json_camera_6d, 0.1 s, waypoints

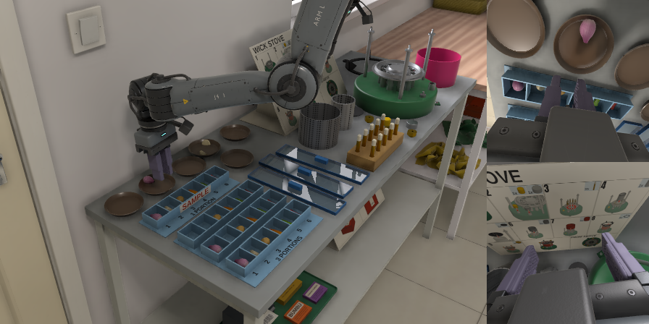R 253 -396 1529, -34 55 76, 53 -55 64, 94. L -198 24 1212, 8 87 49, 54 -45 71, 22. Base. Camera 739, 0 -84 -53
{"right": {"position": [0.253, -0.396, 1.529], "rotation": [-0.774, -0.624, 0.108, 0.535, -0.553, 0.639], "gripper": 0.094}, "left": {"position": [-0.198, 0.024, 1.212], "rotation": [-0.836, -0.214, 0.506, 0.544, -0.449, 0.709], "gripper": 0.022}, "base": [0.000, 0.000, 0.000]}

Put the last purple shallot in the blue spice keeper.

{"right": {"position": [0.253, -0.397, 1.529], "rotation": [-0.779, -0.618, 0.108, 0.531, -0.558, 0.638], "gripper": 0.094}, "left": {"position": [-0.239, 0.005, 1.242], "rotation": [-0.835, -0.224, 0.503, 0.546, -0.450, 0.706], "gripper": 0.022}, "base": [0.000, 0.000, 0.000]}
